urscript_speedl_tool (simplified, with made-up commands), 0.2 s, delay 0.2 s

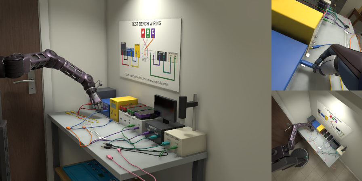R -207 475 1838, 23 94 24, 40 13 -91, 0, tips 7 37 104, 14 41 104, 5 38 56, -8 34 50, -18 34 45. Base. Camera 523, 0 19 98, 100 0 0

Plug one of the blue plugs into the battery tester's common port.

speedl(in_tool([0.000, 0.000, 0.000, 0.00, 0.00, 0.00]), a=5)
rq_move(215)
set_thumb([-0.002, 0.005, 0.001])
set_index([-0.002, 0.021, 0.001])
set_middle([0.000, 0.002, 0.005])
set_ring([0.000, 0.000, 0.007])
set_little([-0.001, 0.000, 0.006])
set_base([0.000, 0.000, 0.00])
